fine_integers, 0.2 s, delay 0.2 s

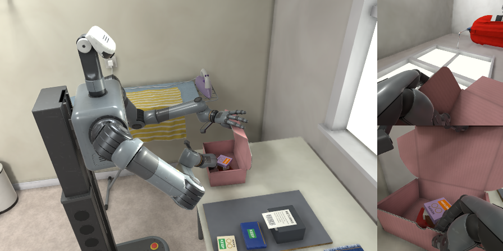R 486 107 76, 6 54 -84, 100 -10 1, 0, tips 17 39 123, 24 53 125, 6 54 124, -13 52 121. L 646 82 274, 75 -52 -40, 5 65 -76, 64, tips 18 -33 123, 28 -99 126, 6 -128 122, -22 -144 97. Base. Camera 159 -996 1034, 18 83 -53, 97 -24 -5
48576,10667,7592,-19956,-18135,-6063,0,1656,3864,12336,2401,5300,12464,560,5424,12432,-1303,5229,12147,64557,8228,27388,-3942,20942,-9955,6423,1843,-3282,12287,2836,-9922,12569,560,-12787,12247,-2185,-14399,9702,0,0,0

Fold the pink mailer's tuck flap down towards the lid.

48512,10673,7476,-19965,-18126,-6039,28,1771,5206,11866,2309,4086,11960,560,5298,12344,-1300,4801,11958,65337,8085,27702,-3812,20688,-9976,4906,1535,-3797,12130,2819,-9860,12607,560,-12773,12256,-2161,-14405,9696,17,0,-1
